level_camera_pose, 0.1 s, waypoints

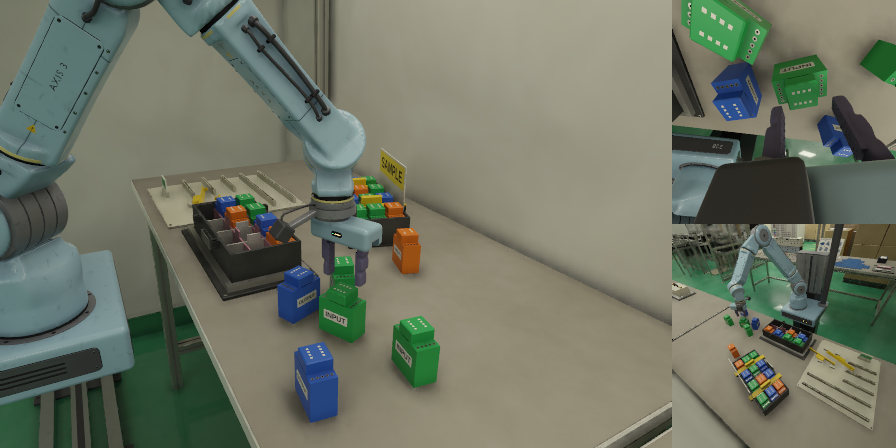R -2 339 657, 0 100 0, 79 0 -61, 48. Base. Camera 441, 0 38 93, 100 -1 0
R499585414500600500579500439048 B500500500

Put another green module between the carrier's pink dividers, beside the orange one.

R500591414501600500579499438048
